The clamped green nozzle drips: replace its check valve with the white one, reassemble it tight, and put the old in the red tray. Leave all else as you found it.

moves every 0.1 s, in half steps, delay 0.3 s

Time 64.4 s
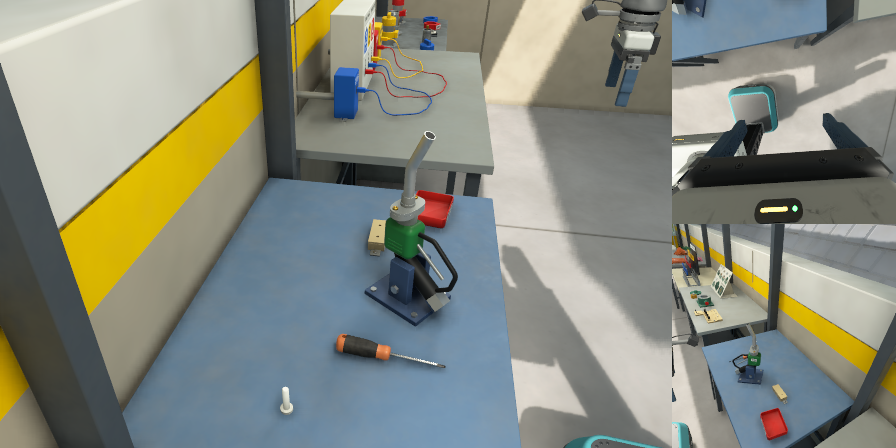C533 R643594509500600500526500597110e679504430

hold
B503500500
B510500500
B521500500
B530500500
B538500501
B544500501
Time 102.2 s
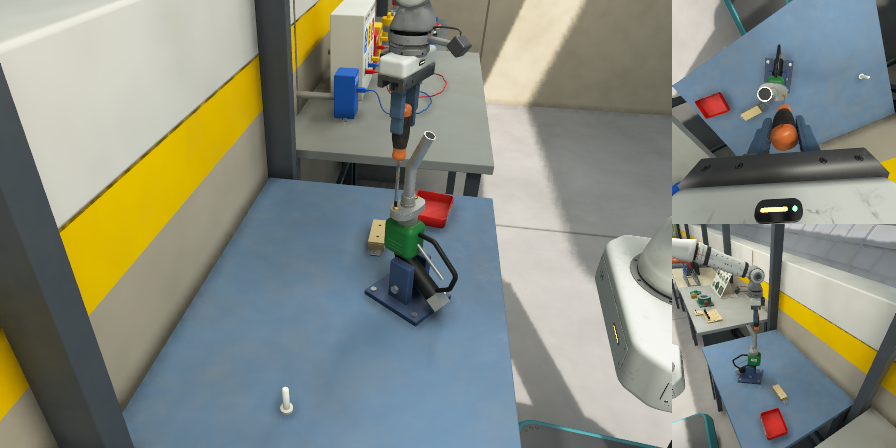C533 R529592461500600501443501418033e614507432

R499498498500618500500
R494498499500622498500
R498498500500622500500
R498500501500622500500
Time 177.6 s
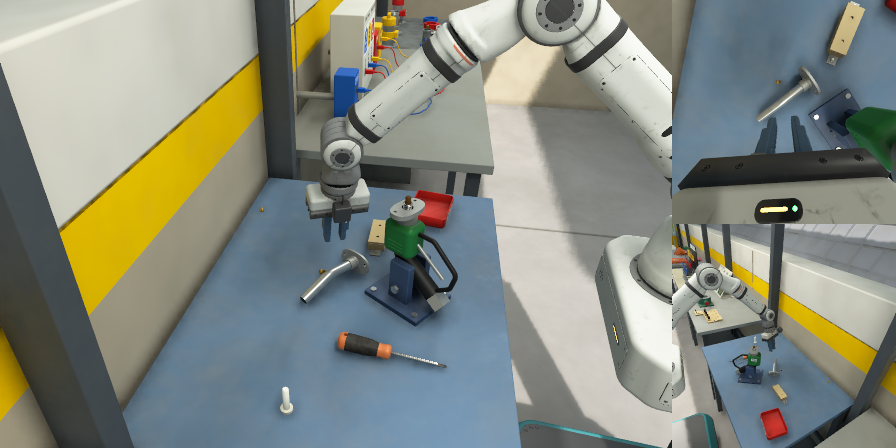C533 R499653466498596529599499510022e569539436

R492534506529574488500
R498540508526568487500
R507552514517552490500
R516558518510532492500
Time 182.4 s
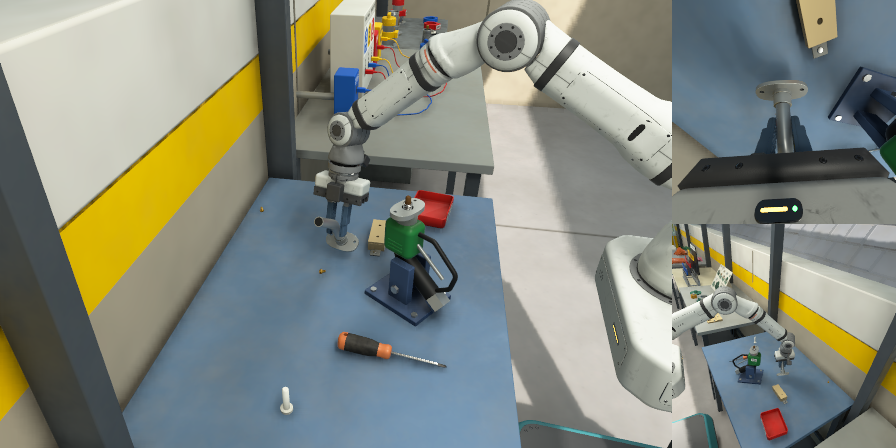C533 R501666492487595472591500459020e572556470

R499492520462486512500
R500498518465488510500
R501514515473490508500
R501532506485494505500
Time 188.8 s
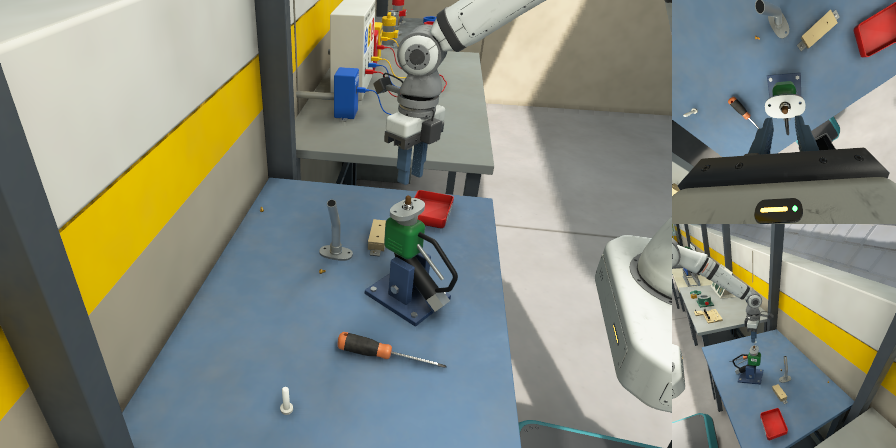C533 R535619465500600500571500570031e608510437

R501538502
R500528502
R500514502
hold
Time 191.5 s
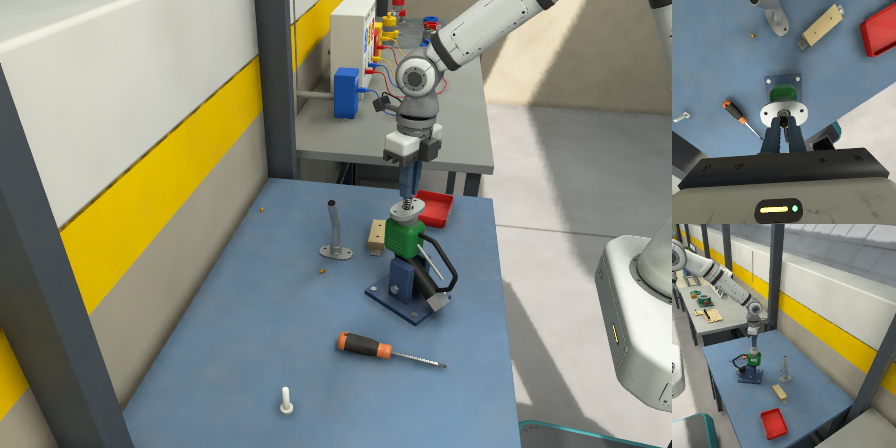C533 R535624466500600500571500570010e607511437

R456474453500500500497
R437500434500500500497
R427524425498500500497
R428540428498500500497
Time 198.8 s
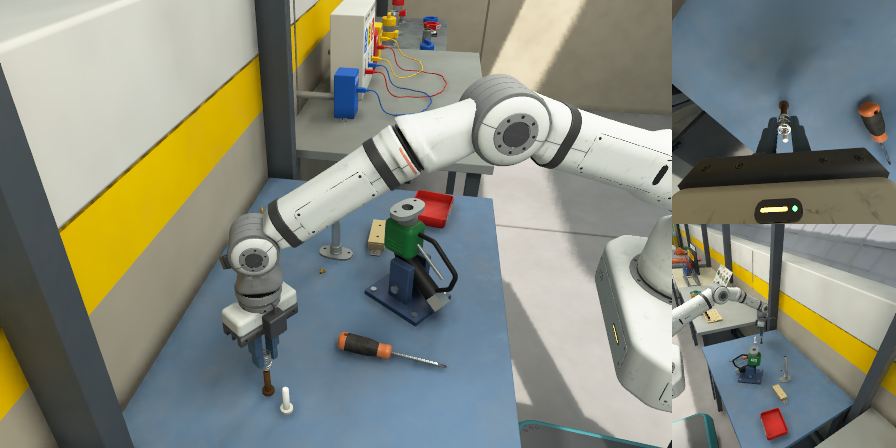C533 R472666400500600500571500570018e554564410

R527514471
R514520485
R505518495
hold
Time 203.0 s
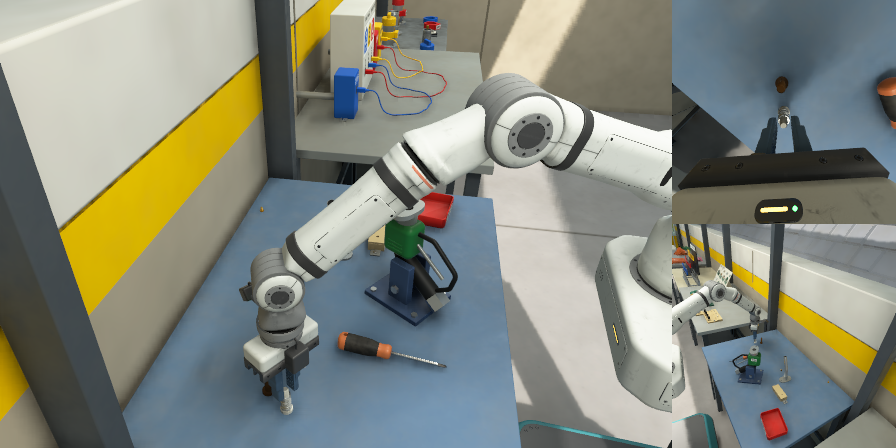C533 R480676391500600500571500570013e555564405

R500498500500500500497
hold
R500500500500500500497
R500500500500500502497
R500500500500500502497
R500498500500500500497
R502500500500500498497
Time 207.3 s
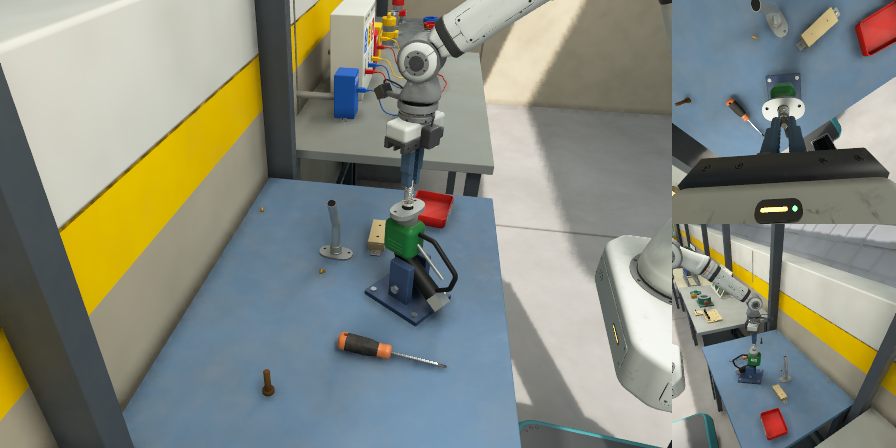C533 R535621466500600500572501570010e607511438

R500500500500500500497
R500498500500500500497
R500500500500500500497
R498502500500500500497
R498506500500500500497
R500508500500500500497
R502510500500500500497
R500512500500500500497
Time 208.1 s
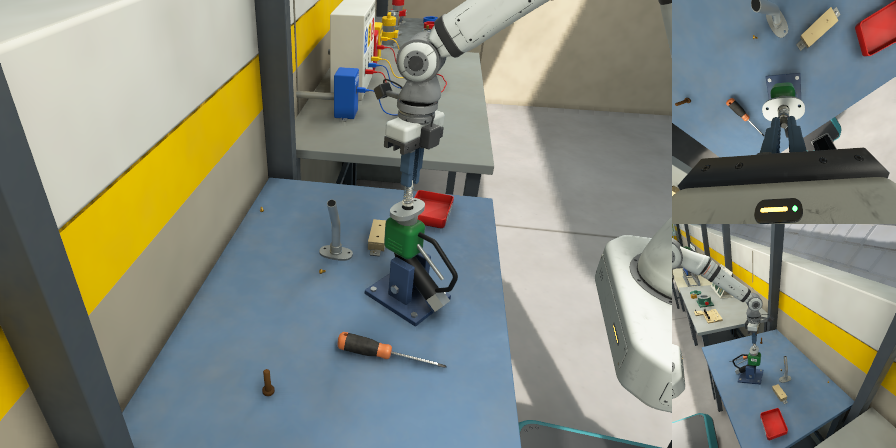C533 R535622466500600500572500570010e607511438

R500512500500500500497
R500512498
R500512500
R500512500
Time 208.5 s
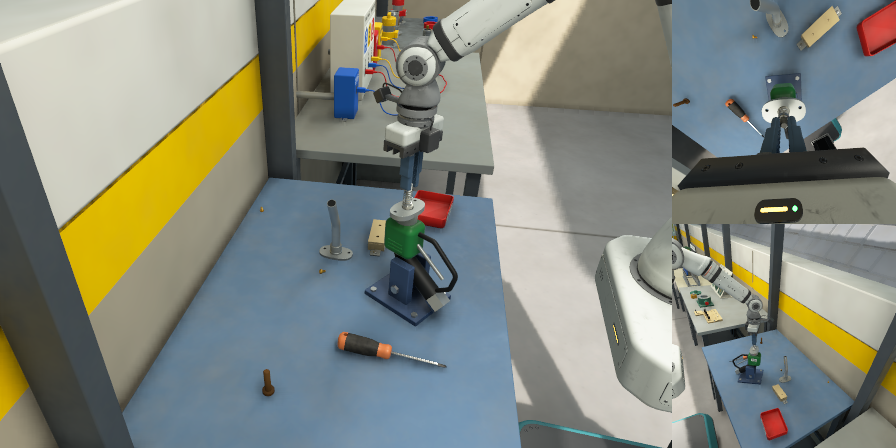C533 R535624466500600500572500570011e605512438

R500512500
R500512500
R500510500
R500510500500500500497
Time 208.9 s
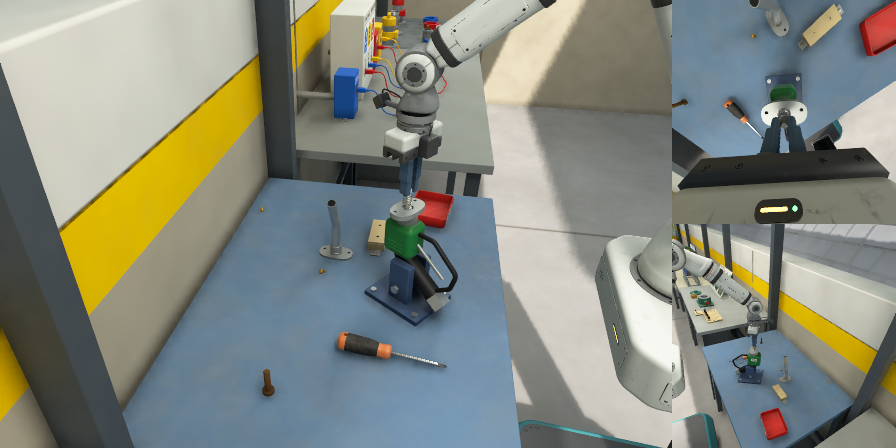C533 R535627466500600500572500570011e604512439

R500512500500500500497
R500512500
R500512500500500500497
R500510500500500500497
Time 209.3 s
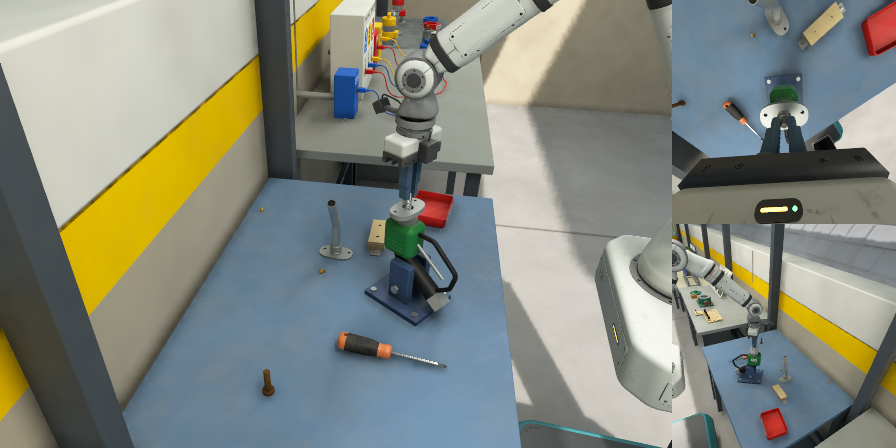C533 R535629466500600500572500570010e603513439

R500500500
hold
hold
hold
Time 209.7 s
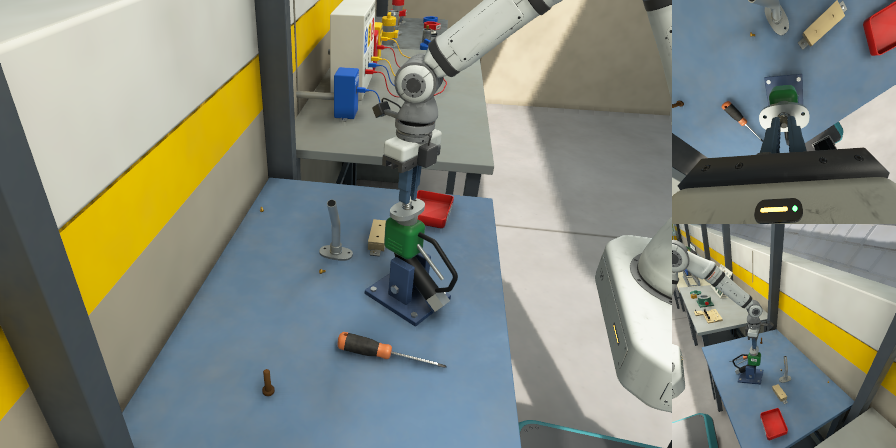C533 R535630466500600500572501569011e602513439

hold
R500498500500500500497
R502498500500500500520
hold
R500500500
hold
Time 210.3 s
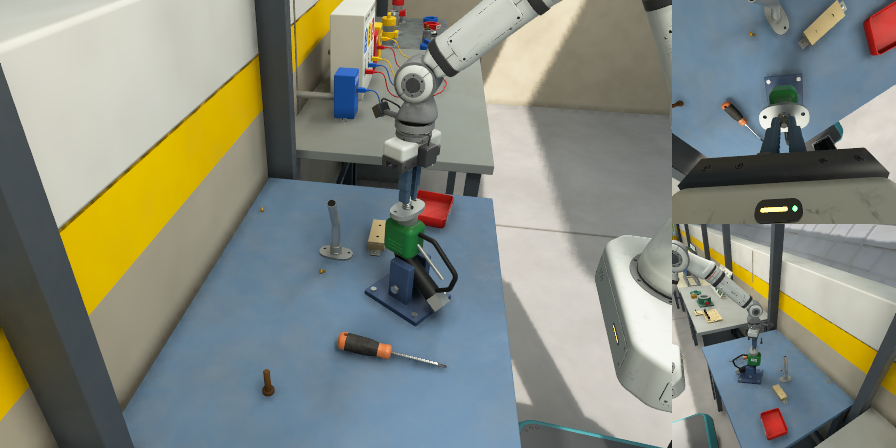C533 R535630466500600500572500570010e602513439

hold
hold
hold
hold
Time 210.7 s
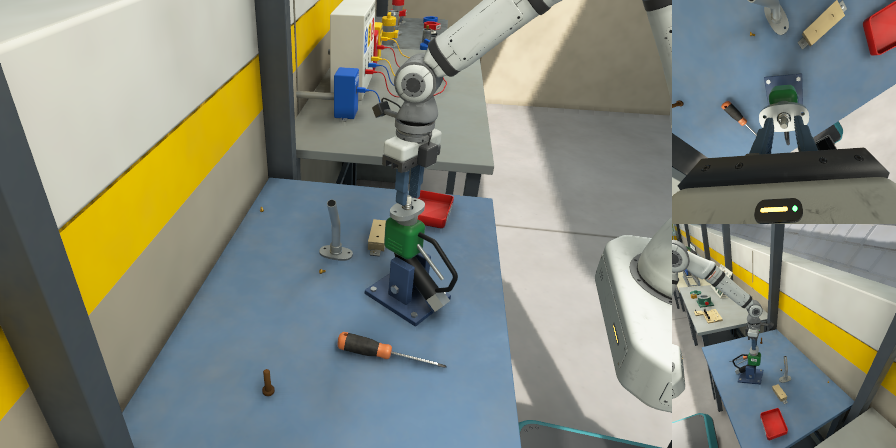C533 R535630466500600500572500570030e602513439

R502476500
R497454503502504500504
R479458518502518500500
R457480535500536500506
R436510555498552500500
R425528565500562500503
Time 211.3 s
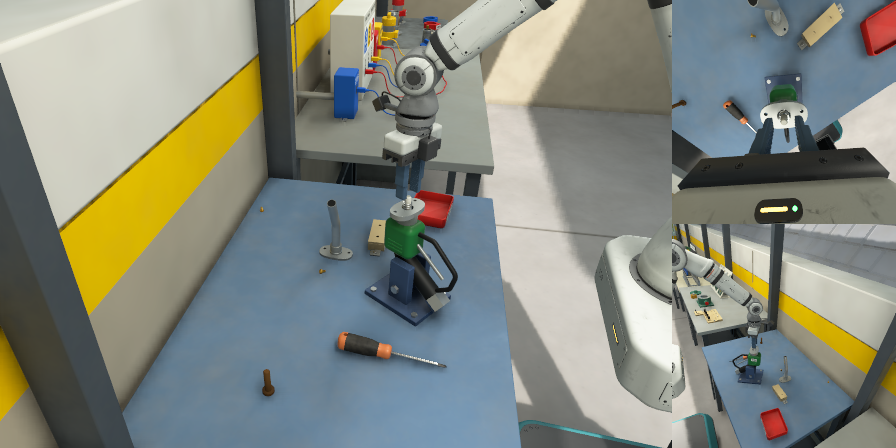C533 R534624467499600500573500568034e604512439

R423536568500564500500
R420538570500566500504
R420538570500566502500
R423538568501564502500
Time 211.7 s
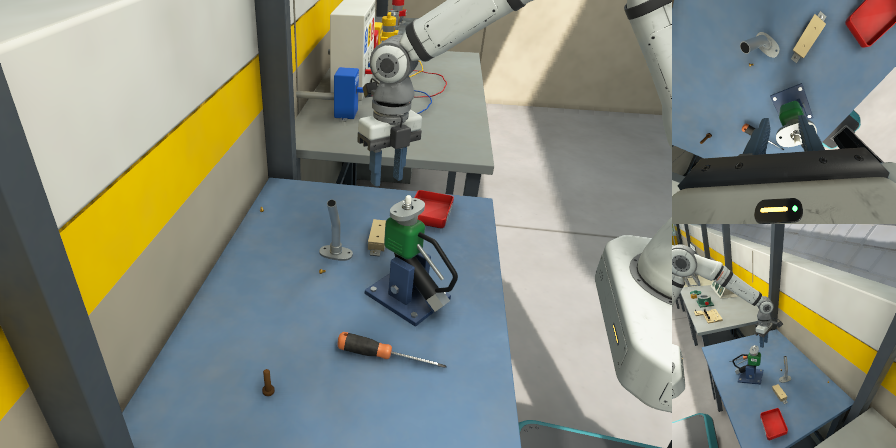C533 R521627478500600500594500535041e592521447

R433546556501554502500
R449554542502540500500
R472554524502524500500
R489544510
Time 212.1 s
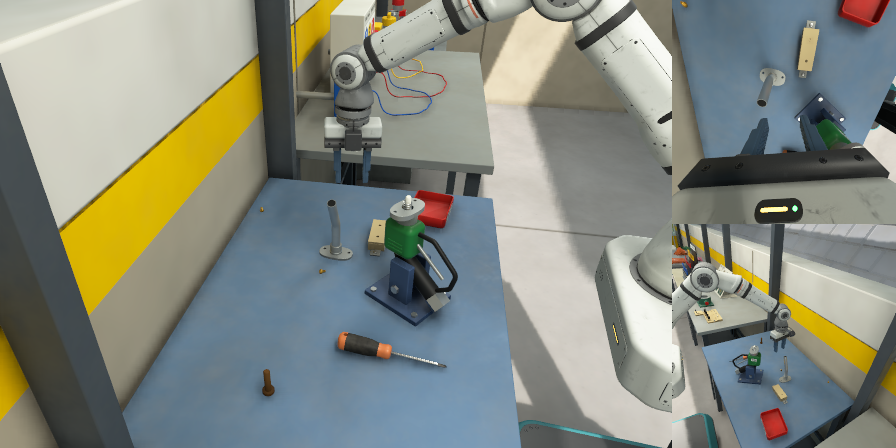C533 R505635493500600500599500490045e578537456

R500524502500502502500
hold
hold
hold
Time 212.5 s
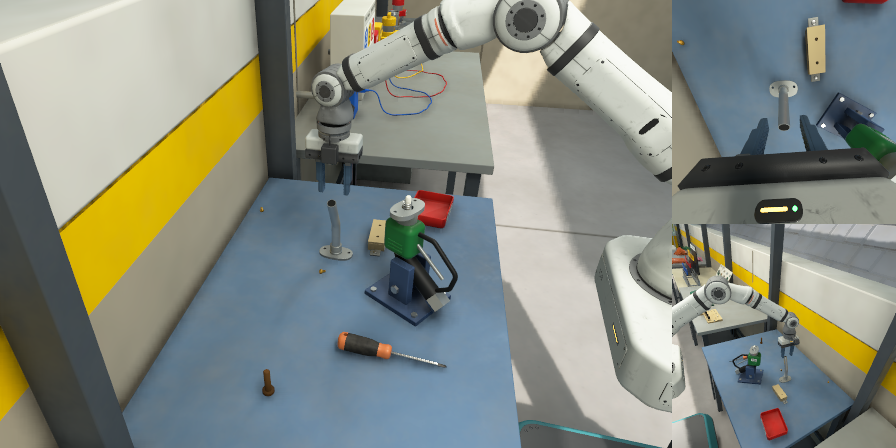C533 R500645497500600501597500475045e573544459

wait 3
R500516500
R500534500500502500496
R500550500500504500500
R498552500500504500493
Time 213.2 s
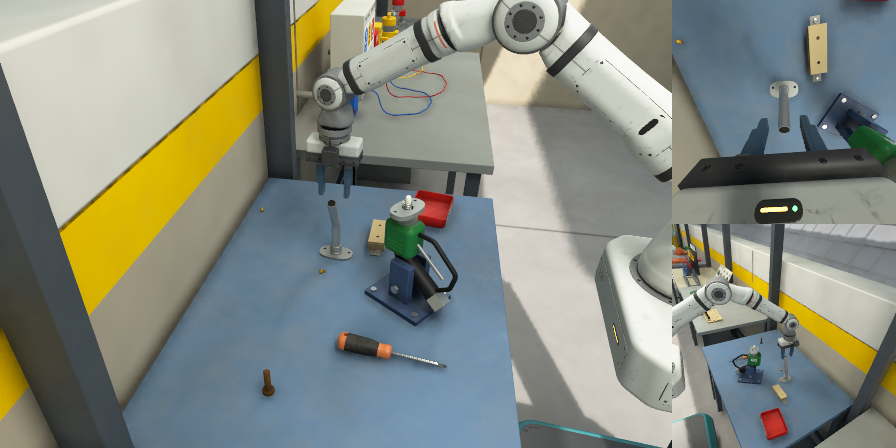C533 R500645497500600500597500475045e573544459

R500552498
R500550500500502500500
R500542500
R500532500500502500500
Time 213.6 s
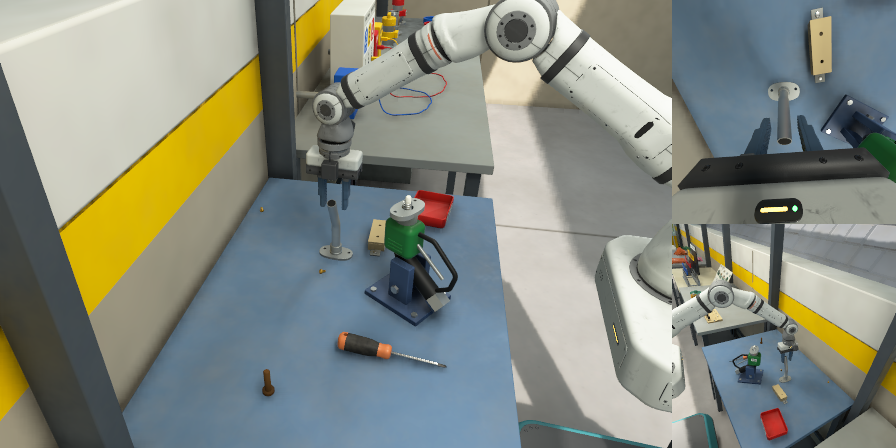C533 R499655497500600500596500473038e570549461

R500516498
hold
R500498500
R500498500502500500462
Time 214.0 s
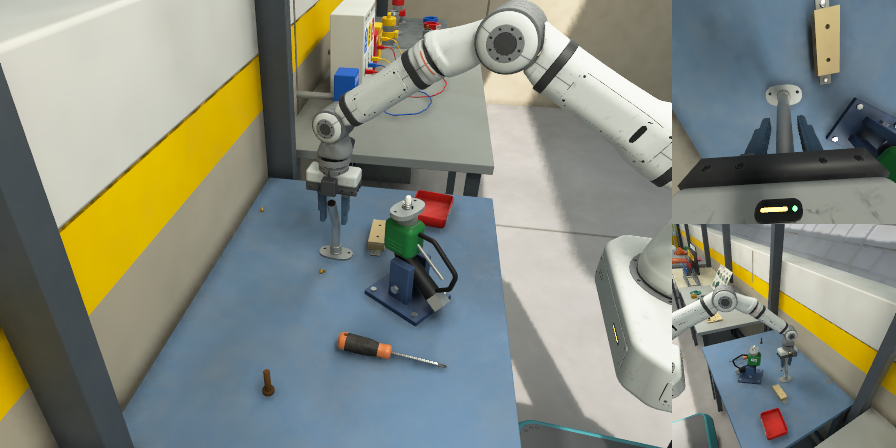C533 R500664497500600500596500472038e568553462

hold
hold
R502500500
hold
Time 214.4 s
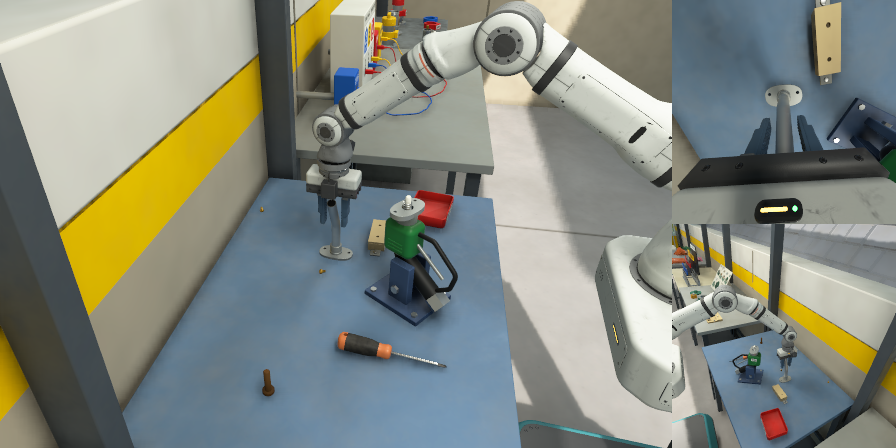C533 R499664497500600501596500472036e568553461

hold
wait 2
R502478500
R502454499500498500500
R508424492500490502500
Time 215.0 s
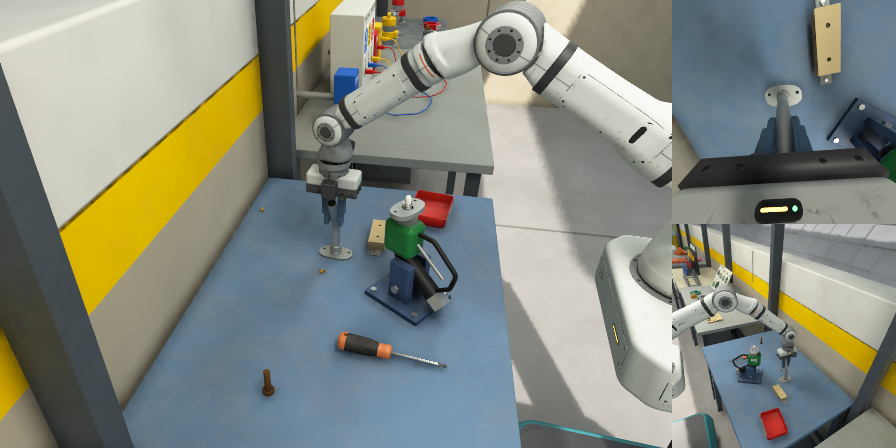C533 R499664497500600501596500472020e568553461

R516408485500480500500
R526400477500468500500
R536400469500458500500
R539400464500452500500
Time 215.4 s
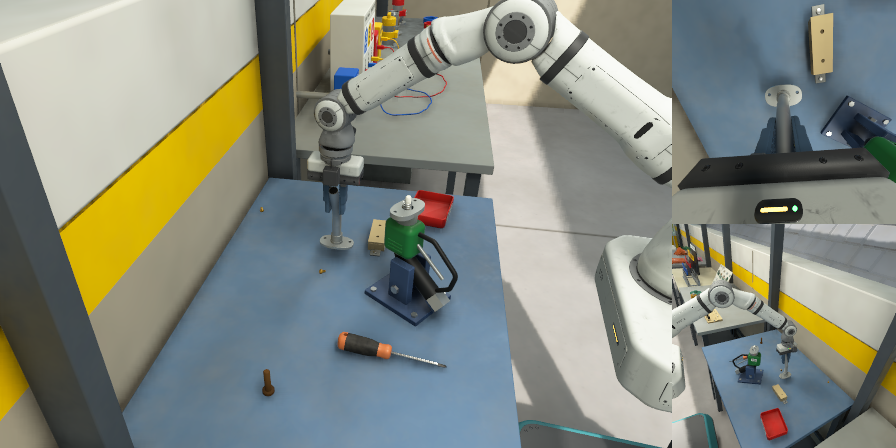C533 R501650495500600501598501479020e573544459

R541400464500450498500
R539402464499450498500
R539402464499450498500
R541402464500450498500
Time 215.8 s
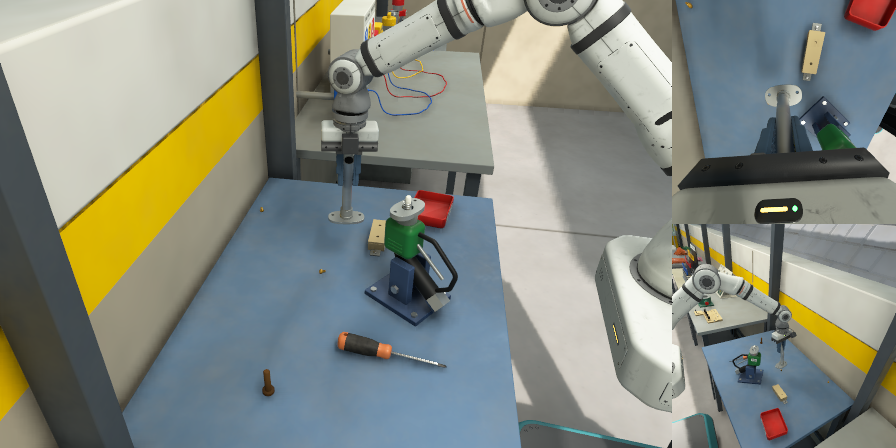C533 R509630489499600501599501511020e584529452

R541402464500450500500
R541404464500452500500
R544410463500454498500
R549432458500464498500
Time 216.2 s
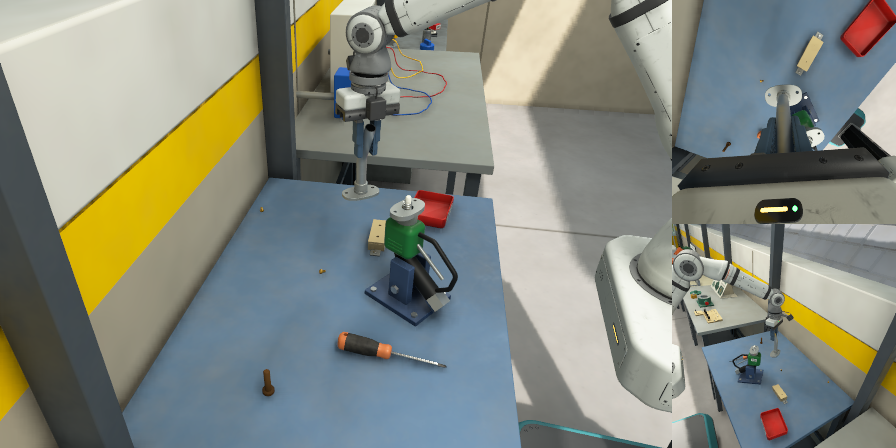C533 R517610481500600500589500546020e596518445

R552456453500476500500
R555480451500488500500
R555496451
R546512459
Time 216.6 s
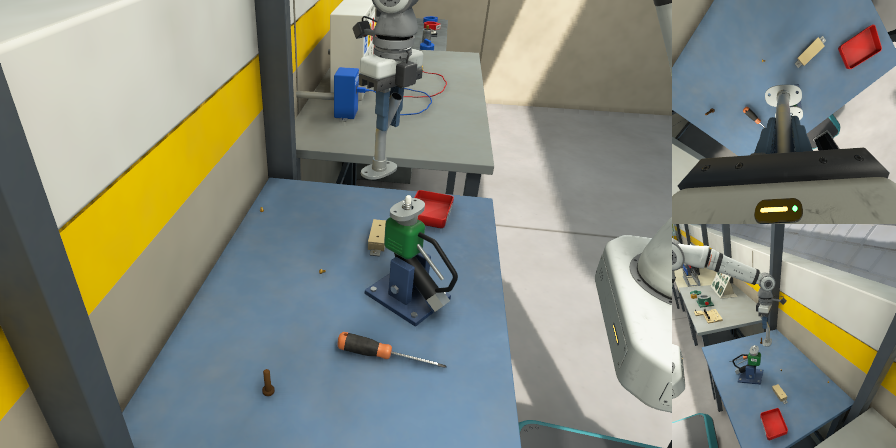C533 R527595472500600501574500568020e609510437

R536524469
R520534484
R508540494
R500540498
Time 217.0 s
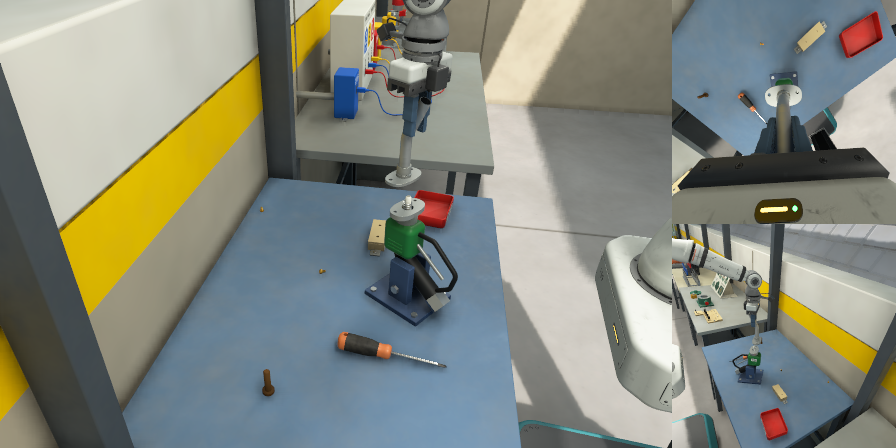C533 R536597464500600501572500569020e618506432

R498534500
R500518500
R502506500
hold
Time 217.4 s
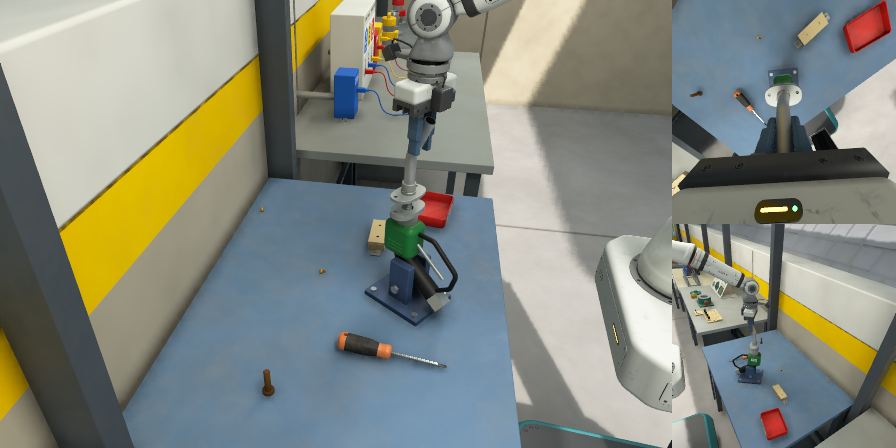C533 R537605463500600501572500569020e616507433

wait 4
R500500500
R500504500
R500506500498500500500
R500508500
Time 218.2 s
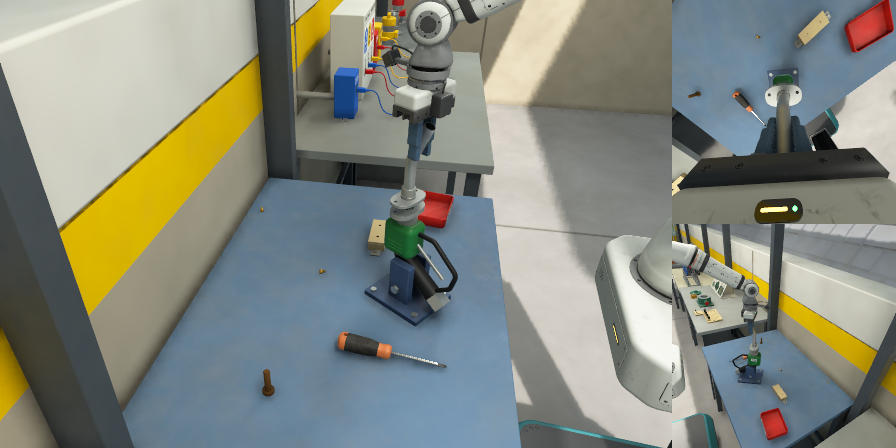C533 R538606463500600501573500569020e616507433

R500508502
R500508500
R500508500
R500506500
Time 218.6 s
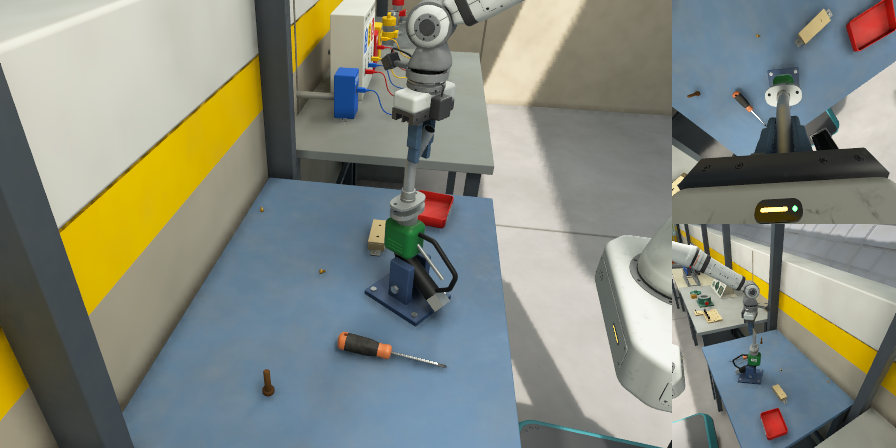C533 R537607463500600500573500569020e615507433

R500506500
R500506500
R500506498
R500506500
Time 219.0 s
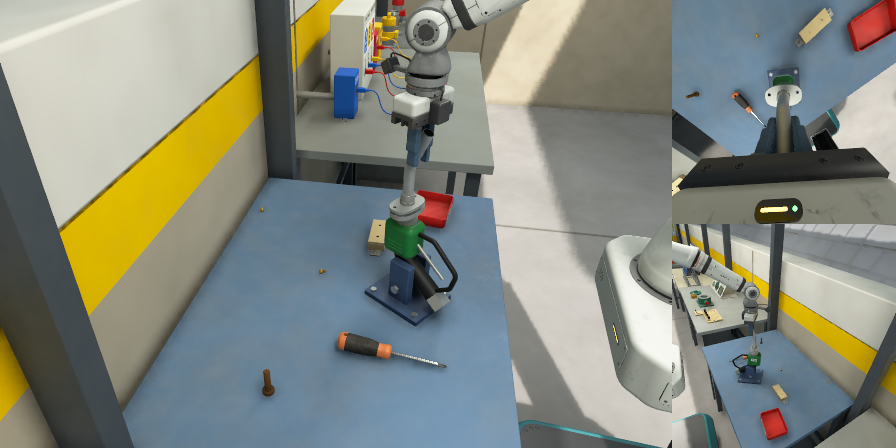C533 R537609463500600500573500569020e614507434

R500508500
R500500500
hold
hold
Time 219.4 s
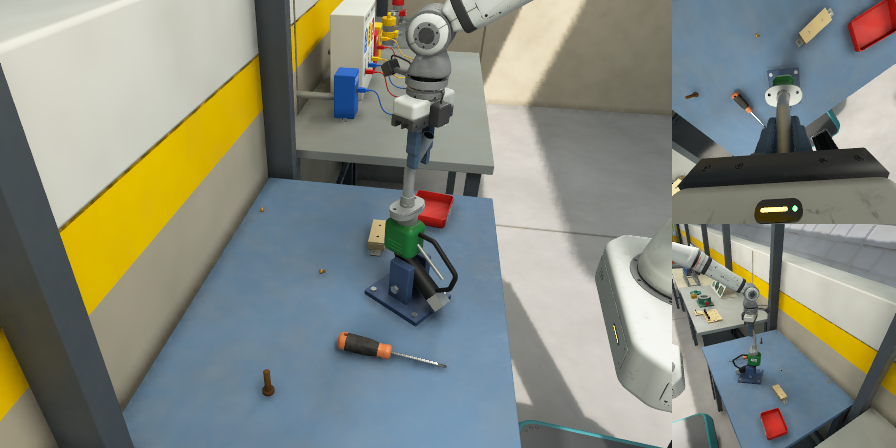C533 R537610463500600500573500569020e614507434

hold
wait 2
R502498500
hold
hold
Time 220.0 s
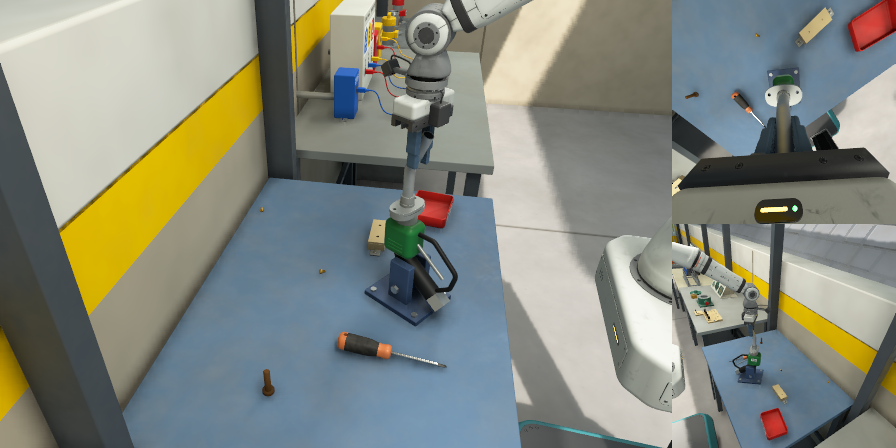C533 R537610463500600500573500569020e614507434

hold
R500500502
hold
hold
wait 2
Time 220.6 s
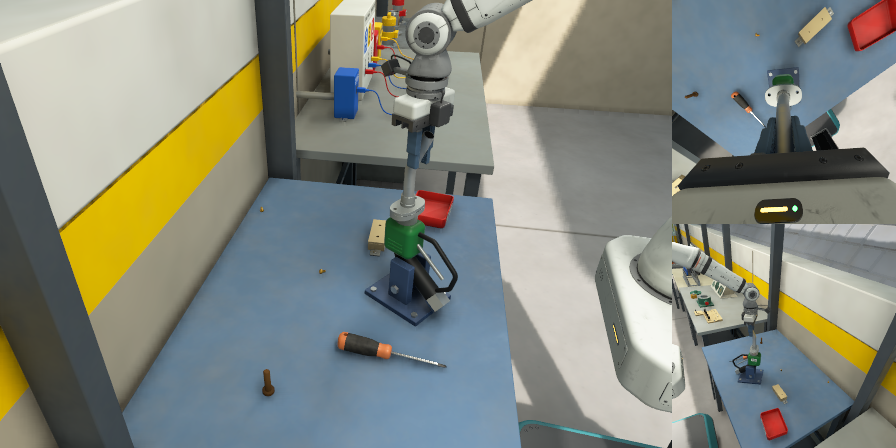C533 R538610463500600500573500569020e614507434

R500500500500500500526
hold
hold
hold
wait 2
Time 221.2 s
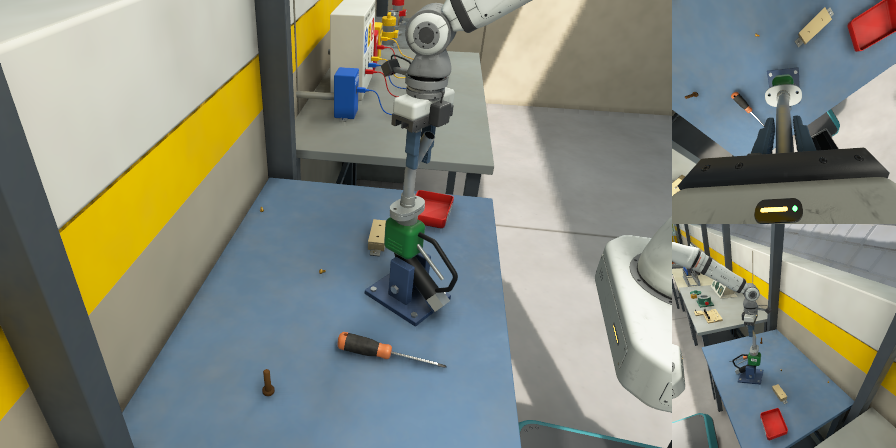C533 R537610463500600500573500569035e614507434

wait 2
R489480510
R478458524
R462448540
R448454554500502500500
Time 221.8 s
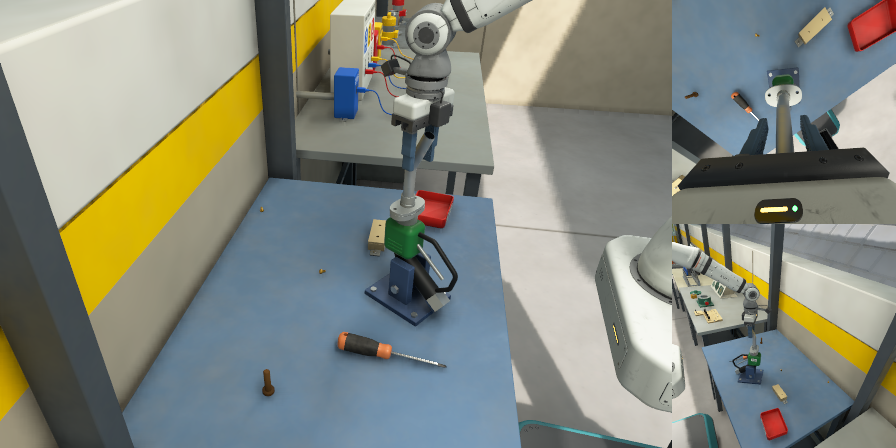C533 R537610463500600500572500569046e614507434

R435486559500514500500
R427524557500530500495
R434564538500552500500
R443590517502570500492
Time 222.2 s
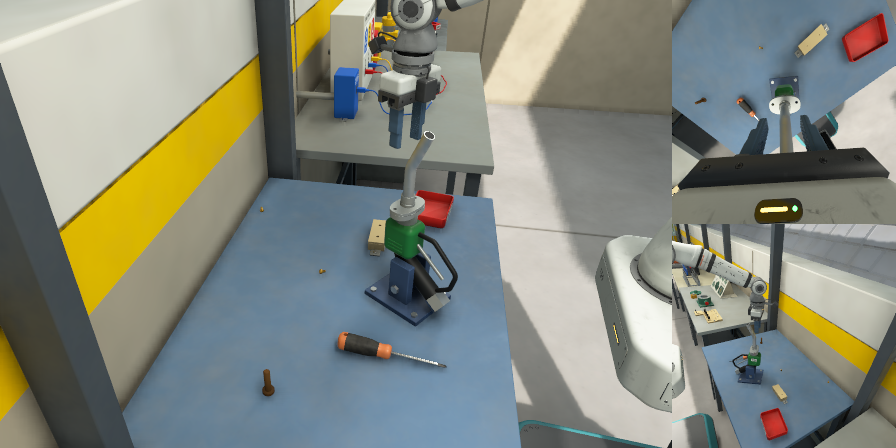C533 R528600472500600500573500568046e607511439

R450602505502580500500
R450604503500582502497
R450606505500582502500
R450604505500582502496
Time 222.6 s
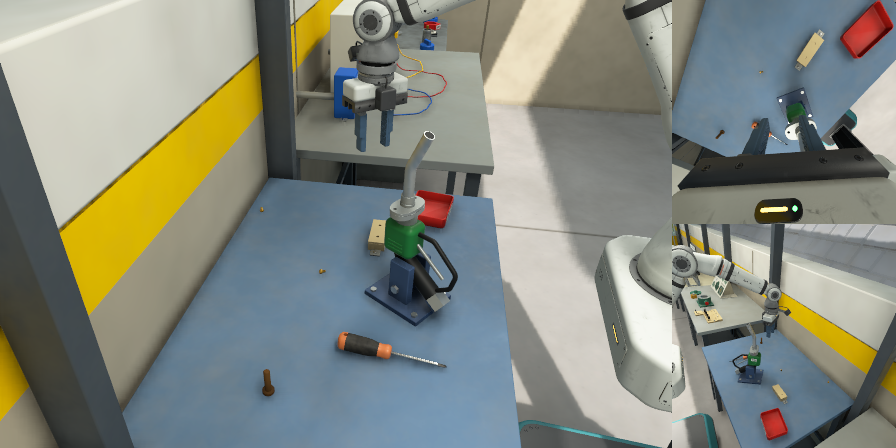C533 R515614479501600500594499533038e592521445

R450602503500580500500
R450602503500580500497
R450604503501582502500
R450602503501580502500
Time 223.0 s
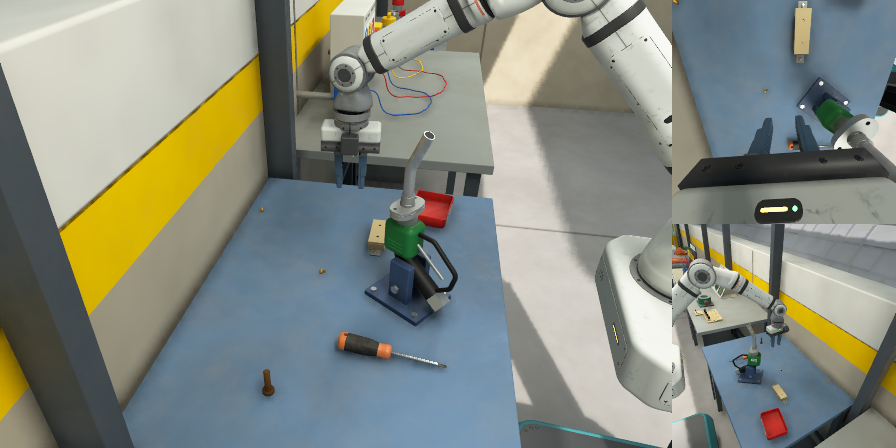C533 R505636480500600500597499475032e578534450

R460596503500566502500
R469590503500550500500
R481580502500534500500
R490570500501520502497
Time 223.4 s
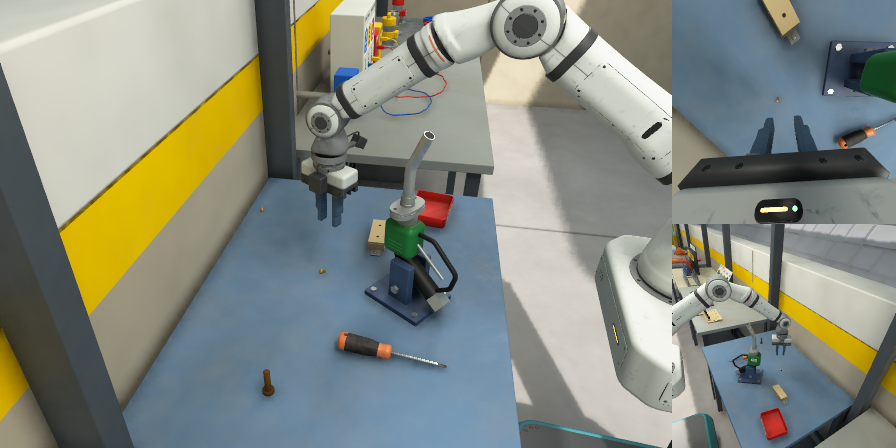C533 R495657481500600500568500427029e566550453

R496558501
R498544500
R500526500500500500500
hold
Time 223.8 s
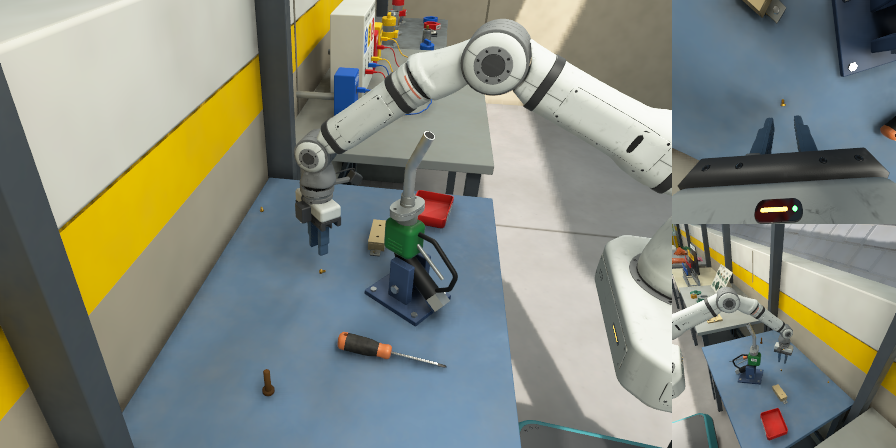C533 R491674481500600500551500414027e561561455

hold
hold
hold
hold
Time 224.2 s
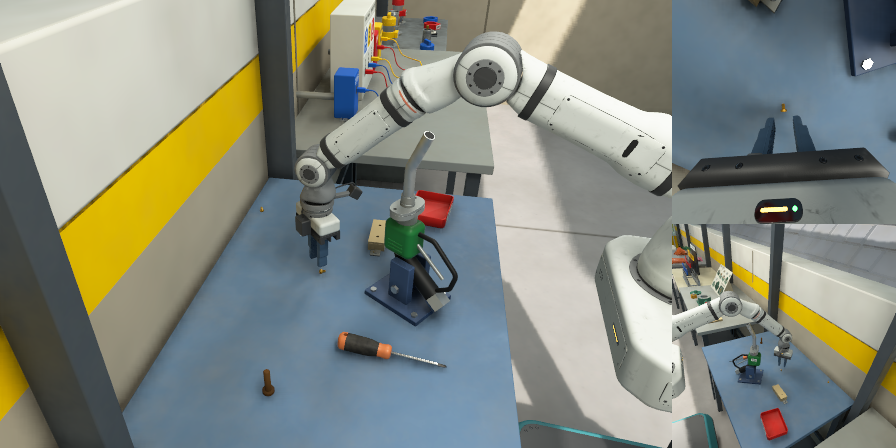C533 R491678481500600500551500414026e560563455

hold
R498516500500504500500
R498534500500506500500
R499540498500506500500
R500530498
R500516500
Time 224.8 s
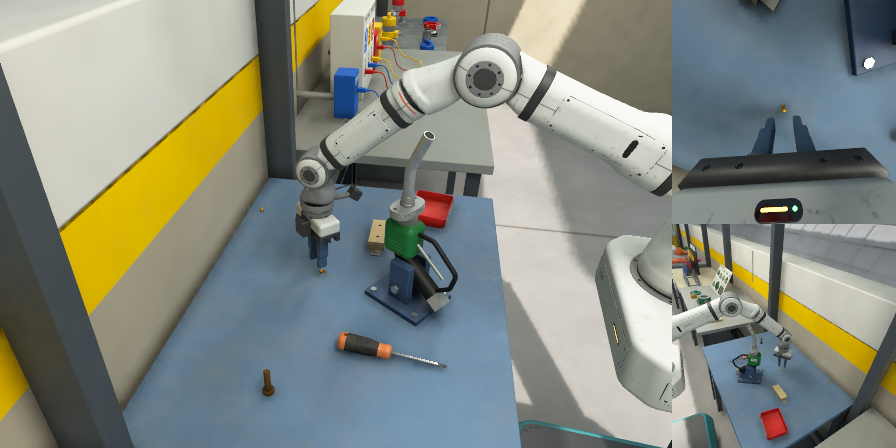C533 R491682481500600500549500413026e559565455

hold
hold
hold
hold
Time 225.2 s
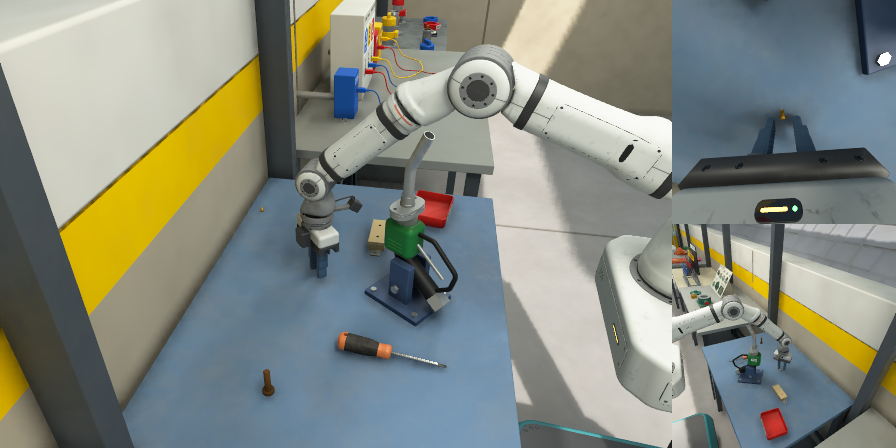C533 R491686481500600500548500412026e558568456

hold
R500502500
R500504500
R500506500
R500506498
R502506499
R502506500
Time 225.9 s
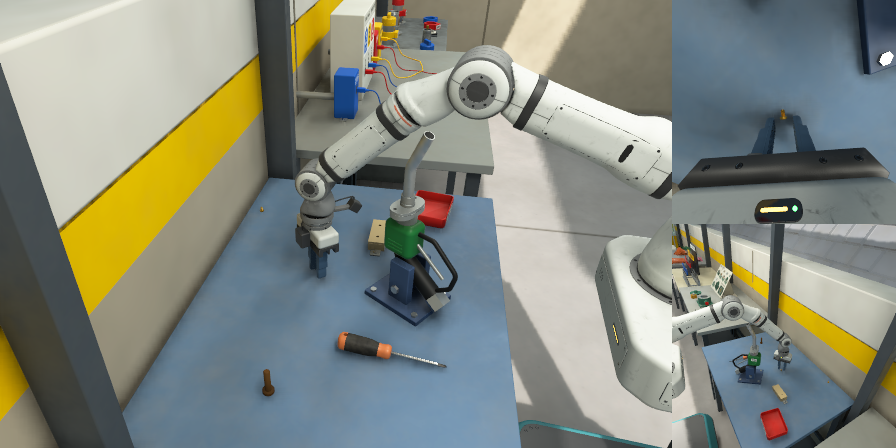C533 R490686481500600500548500412026e558569456

R500504500
R500504500
hold
R500500500
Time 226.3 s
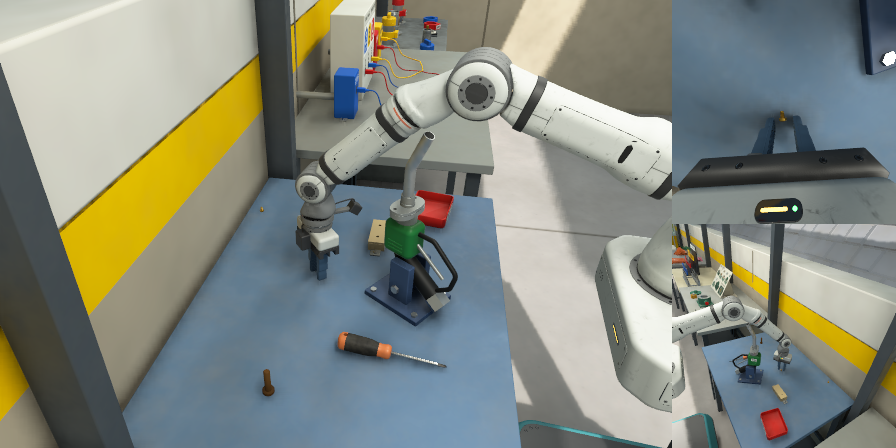C533 R491688481500600500548500412026e558569456

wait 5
R502498500
R502498500500502500493
hold
hold
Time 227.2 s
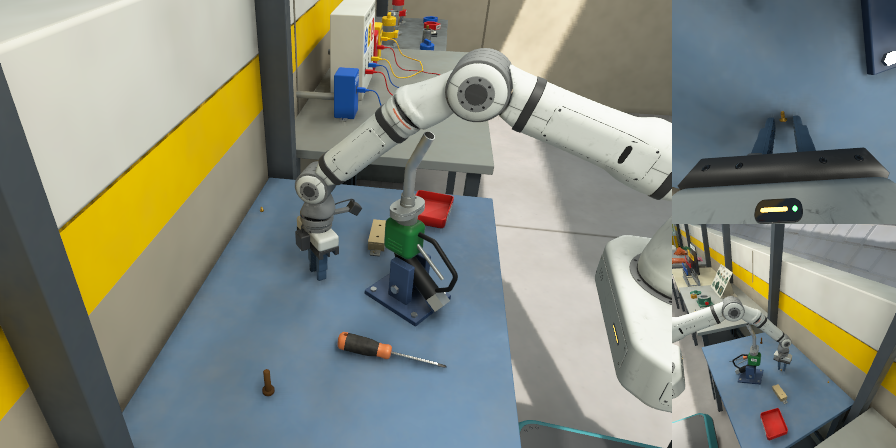C533 R491688481500600500548500412026e558569456

R500498500500500500493
R500498500500500500493
R500498500500500500494
R500500500500500500496
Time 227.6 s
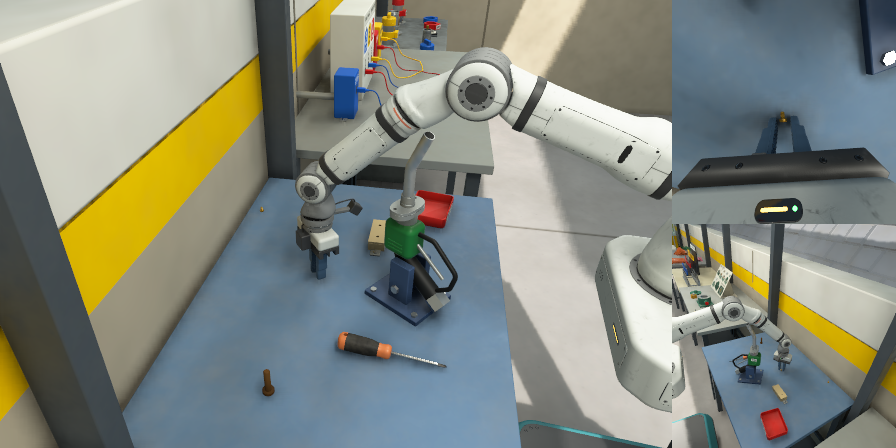C533 R491688481500600500547500412015e558569456

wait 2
R500500498500500500497
R500500498500500500497
R500500500500500500497
R500500500500500500497
R500496500500500500497
